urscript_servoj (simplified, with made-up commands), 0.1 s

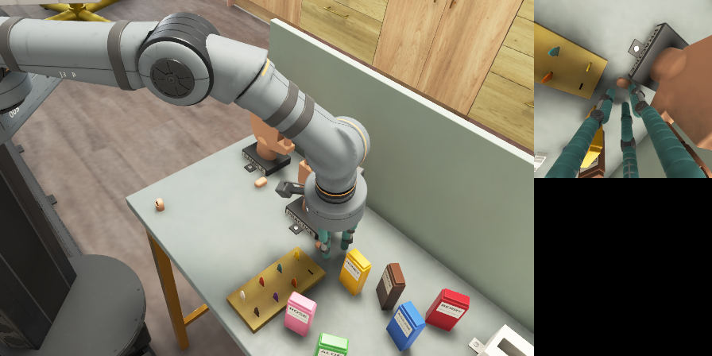R joints 32 -30 79 47 -1 55 -54, 730 -44 28, 13 17 -98, -49 87 8, 31. Torso joints 830. Base. Camera 625 -529 682, -5 70 -71, 99 11 4
servoj([0.5507, -0.5260, 1.3833, 0.8224, -0.0146, 0.9553, -0.9375])
rq_move(192)
set_torso([0.830])
set_base([0.000, 0.000, 0.0000])

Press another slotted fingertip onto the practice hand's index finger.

servoj([0.5181, -0.4885, 1.4016, 0.7752, -0.0637, 1.0026, -1.0980])
set_base([0.000, 0.000, -0.0003])
